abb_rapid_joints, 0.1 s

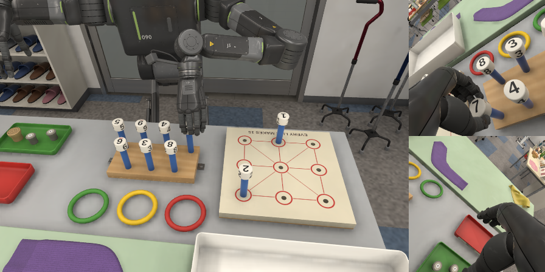R joints 116 80 -69 124 -92 93 -137, 410 -336 302, 0 0 -100, 100 0 0, 96, tips 15 -12 123, 21 106 124, 4 106 125, -13 107 122, -28 104 102. L joints 87 39 -73 120 50 -93 74, 498 111 130, 0 0 -100, -100 0 0, 25, tips 16 -25 125, 22 -65 126, 3 -65 125, -12 -78 122, -27 -80 109. Torso joints 184. Camera 1120 171 661, -74 -2 -68, 1 100 -4
T_ROB_R: MoveAbsJ [116.4,79.6,-68.8,123.6,-92.0,93.4,-136.7], vmax, fine, tool0;
T_ROB_R: g_MoveTo 96.0;
T_ROB_R: Set_thumb [15.0,-12.0,123.1];
T_ROB_R: Set_index [21.1,105.6,124.2];
T_ROB_R: Set_middle [3.9,106.3,125.3];
T_ROB_R: Set_ring [-12.5,106.7,121.6];
T_ROB_R: Set_little [-28.1,104.3,102.2];
T_ROB_L: MoveAbsJ [86.8,38.9,-73.5,120.0,49.6,-93.4,74.2], vmax, fine, tool0;
T_ROB_L: g_MoveTo 25.4;
T_ROB_L: Set_thumb [16.1,-24.6,125.2];
T_ROB_L: Set_index [21.6,-64.9,125.7];
T_ROB_L: Set_middle [3.3,-64.9,125.1];
T_ROB_L: Set_ring [-12.4,-78.3,121.6];
T_ROB_L: Set_little [-27.5,-79.9,109.2];
Set_torso [183.9];

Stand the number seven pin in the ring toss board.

T_ROB_L: MoveAbsJ [87.8,38.7,-72.7,119.9,50.8,-94.3,73.8], vmax, fine, tool0;
T_ROB_L: g_MoveTo 10.7;
T_ROB_L: Set_thumb [16.2,-38.1,122.3];
T_ROB_L: Set_index [21.0,-57.7,123.8];
T_ROB_L: Set_middle [4.1,-58.6,123.3];
T_ROB_L: Set_ring [-12.4,-78.1,121.6];
T_ROB_L: Set_little [-27.6,-79.5,109.1];
